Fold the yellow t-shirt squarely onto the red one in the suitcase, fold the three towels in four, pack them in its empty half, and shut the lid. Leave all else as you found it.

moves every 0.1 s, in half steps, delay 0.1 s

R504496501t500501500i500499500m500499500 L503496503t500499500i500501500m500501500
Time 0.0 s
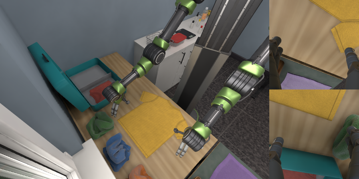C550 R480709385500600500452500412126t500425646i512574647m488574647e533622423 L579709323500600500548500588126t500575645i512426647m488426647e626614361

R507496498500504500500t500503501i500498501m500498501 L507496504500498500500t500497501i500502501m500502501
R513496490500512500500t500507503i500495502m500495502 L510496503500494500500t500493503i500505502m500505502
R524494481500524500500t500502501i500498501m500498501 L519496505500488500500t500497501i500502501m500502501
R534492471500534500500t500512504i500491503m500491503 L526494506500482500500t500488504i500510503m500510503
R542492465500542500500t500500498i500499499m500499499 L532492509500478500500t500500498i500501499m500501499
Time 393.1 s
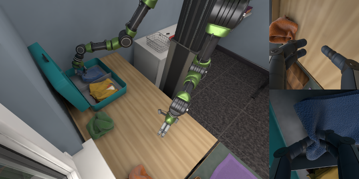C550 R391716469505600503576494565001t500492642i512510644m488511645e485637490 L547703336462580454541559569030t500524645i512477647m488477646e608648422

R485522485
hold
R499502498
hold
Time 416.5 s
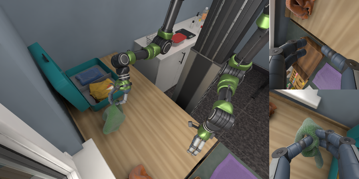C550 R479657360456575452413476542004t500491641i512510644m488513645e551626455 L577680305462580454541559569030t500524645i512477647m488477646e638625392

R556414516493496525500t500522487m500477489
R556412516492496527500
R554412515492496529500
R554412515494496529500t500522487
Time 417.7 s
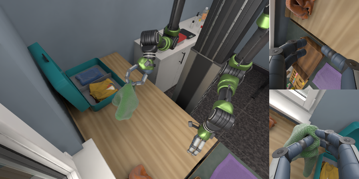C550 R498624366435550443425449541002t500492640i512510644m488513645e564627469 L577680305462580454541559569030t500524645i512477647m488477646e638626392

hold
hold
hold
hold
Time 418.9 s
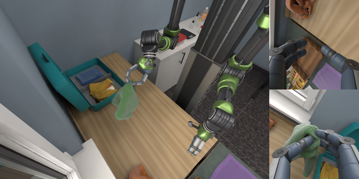C550 R498624366435550443425449541002t500492640i512510644m488512645e564627469 L577680305462580454541559569030t500524645i512477647m488477646e638625392

R501498502
hold
hold
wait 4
L493496510505500505500
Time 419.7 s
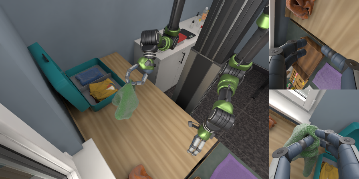C550 R498624366435550443425449541002t500492640i512510644m488512645e564627468 L577680305462580454541559569030t500524645i512477647m488477646e638625392

L486492519511502512500t500501500i500499500
L474488534521504521500
L464486546528504527500t500502500m500499500
L458484552532506532500t500501500
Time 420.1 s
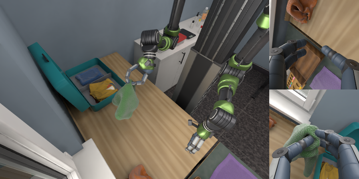C550 R498624366435550443425449541002t500492640i512510644m488512645e564627468 L574678309454580462537556574031t500525645i512476647m488477646e637626392

L455482556534506533500t500501500i500499500
L452482557534506535500m500499500
L452482557536506535500t500501500i500499500m500499500
L452482557536506535500
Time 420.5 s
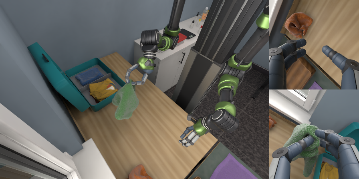C550 R498624366435550443425449541002t500492640i512510644m488512645e564627468 L566676319439576478530548583033t500526645i512475647m488476646e637626392

L455482556536506535500t500501500i500499500m500499500
L454482558536506535500m500499500
L452484557534506535500t500501500i500499500m500499500
L452484557534506535500m500499500
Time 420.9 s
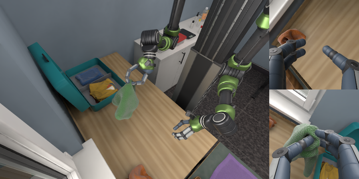C550 R498624366435550443425449541002t500492640i512510644m488512645e564627468 L558673328425566494525536590035t500527645i512475647m488475646e636626391

L452484557534506535500t500501500i500499500m500499500
L452484557536506535500t500501500m500499500
L452484557536506535500t500501500i500499500m500499500
L452486557536506533500t500501500i500499500m500499500
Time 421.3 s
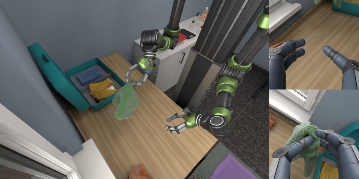C550 R498624366435550443425449541002t500492640i512510644m488512645e564627468 L550670337414551508522523595037t500528645i512474647m488474646e636626390

L454486558536506533500t500501500i500499500m500499500
L454486558536506533500i500499500m500499500
L454486558534506535500
L461486549529504529500
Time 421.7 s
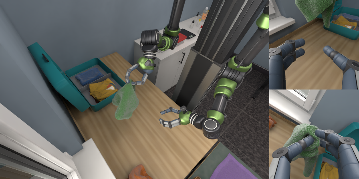C550 R498624366435550443425449541002t500492640i512510644m488512645e564627468 L542668346407532519522508597038t500528646i512473647m488473647e636626388

L468490539523504523500
L480492526515502515500
hold
L498498506
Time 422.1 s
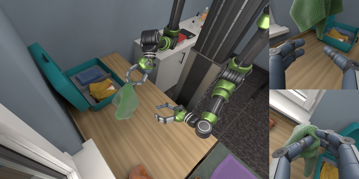C550 R498624366435550443425449541002t500492640i512510644m488512645e564627469 L537666351405520523523500597039t500528646i512473647m488473647e635626386

hold
hold
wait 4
L499500504499492502500
L495504509499484504500
